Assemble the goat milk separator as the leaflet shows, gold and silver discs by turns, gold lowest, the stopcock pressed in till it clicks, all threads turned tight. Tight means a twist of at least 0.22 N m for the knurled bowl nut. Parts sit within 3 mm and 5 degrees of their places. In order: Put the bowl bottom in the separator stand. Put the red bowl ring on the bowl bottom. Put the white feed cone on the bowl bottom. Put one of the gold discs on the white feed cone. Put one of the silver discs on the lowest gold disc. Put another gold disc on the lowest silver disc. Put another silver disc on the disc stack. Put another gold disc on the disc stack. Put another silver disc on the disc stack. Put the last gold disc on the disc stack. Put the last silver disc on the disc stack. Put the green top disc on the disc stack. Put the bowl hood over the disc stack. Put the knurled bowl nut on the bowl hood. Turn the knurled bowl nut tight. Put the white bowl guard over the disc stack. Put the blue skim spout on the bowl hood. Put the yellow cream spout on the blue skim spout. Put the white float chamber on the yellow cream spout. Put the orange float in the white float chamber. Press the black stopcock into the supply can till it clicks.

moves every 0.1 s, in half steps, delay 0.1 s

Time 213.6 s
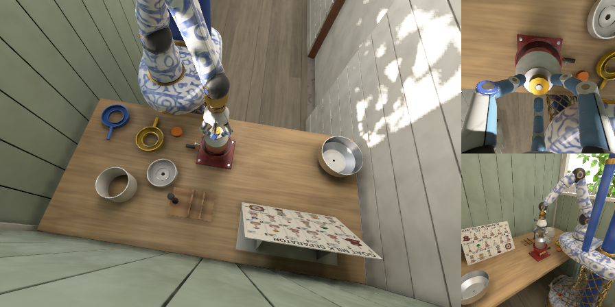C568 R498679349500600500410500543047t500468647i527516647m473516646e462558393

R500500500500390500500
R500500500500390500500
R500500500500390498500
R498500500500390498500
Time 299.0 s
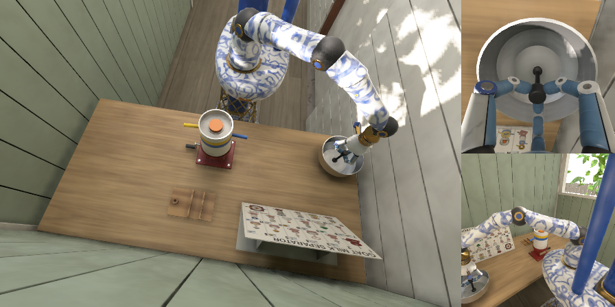C568 R642711338500600500581500442020t500480631i515509631m485509631e582612379

Ri489493492
Rt500507496m511494492
hold
Ri489494492
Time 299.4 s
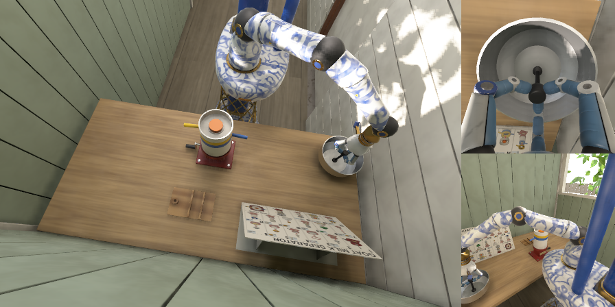C568 R642711338500600500581500442020t500480632i515509631m485509631e582612379

R500492500i490494492e496500496
R500474500e494490496
R494450500
R476428503
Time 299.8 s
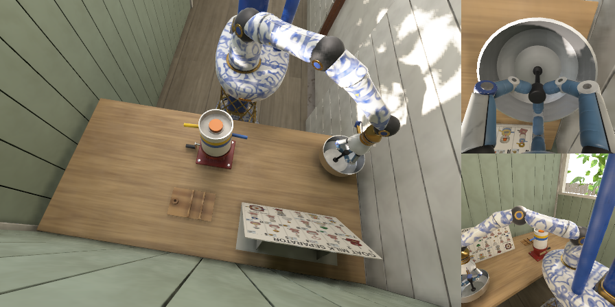C568 R642706338500600500581500442020t500480632i516508631m485509631e580610379

R454414504
R430418505
R414428506
R406436507
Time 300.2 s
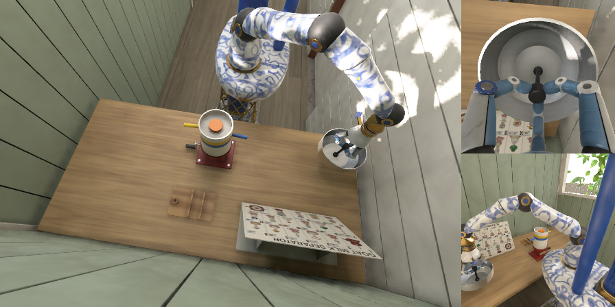C568 R629690339501600499581499442020t500480632i516508631m485509631e569591381

R406438509
R406438509
R404438507
R404438507
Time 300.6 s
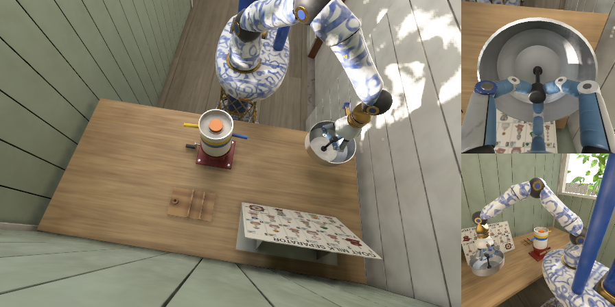C568 R609678340501600499581499442020t500480632i516508631m485509631e554576386

R404438507
R406436507
R406436507
R406438509
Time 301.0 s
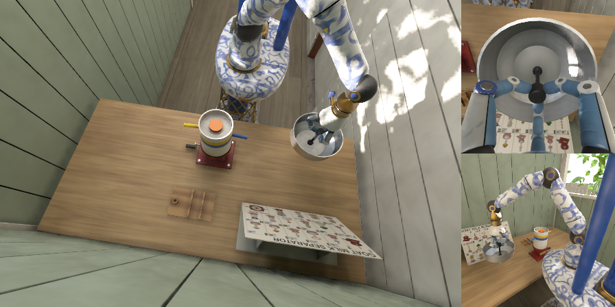C568 R590666342501600499581499442020t500480632i516508631m485509631e541565396

R406438509
R404438507
R404438507
R404438507
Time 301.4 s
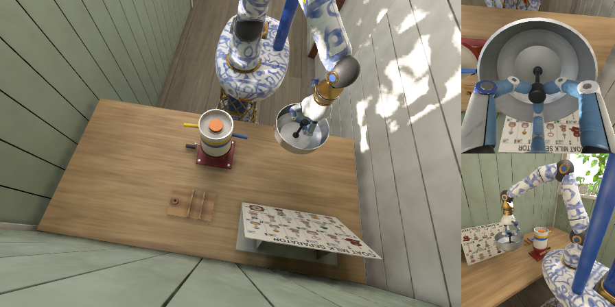C568 R570653343501600499581499442020t500480632i516508631m485509631e533558408

R406438507
R404440507
R402446507
R398458507m510494493
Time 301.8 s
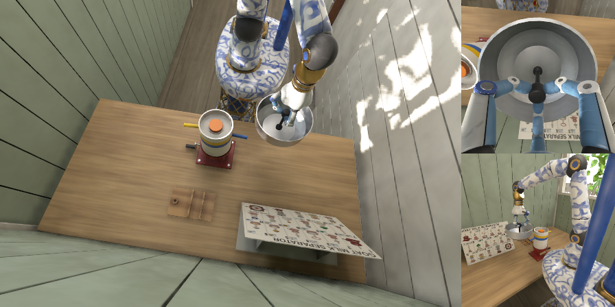C568 R550642345500600499581499442020t500480632i516508631m485509631e528554420

R394468507
R390482507
R390492507
R390498507
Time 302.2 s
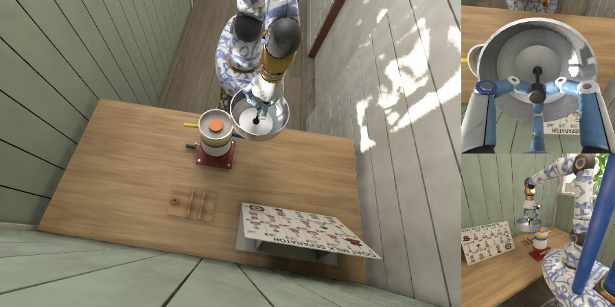C568 R527638346500600499581499442020t500480632i515508631m485509631e526553425

R390498507
R392498507
R400498507
R424498506
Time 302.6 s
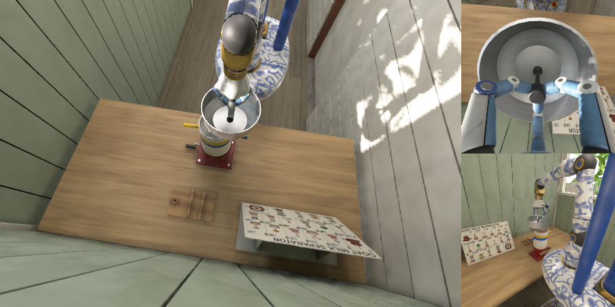C568 R505638348500600500581499442020t500480632i515508631m485509631e522553424

R448498505
R474498503
R492496500
R500496500500500500500
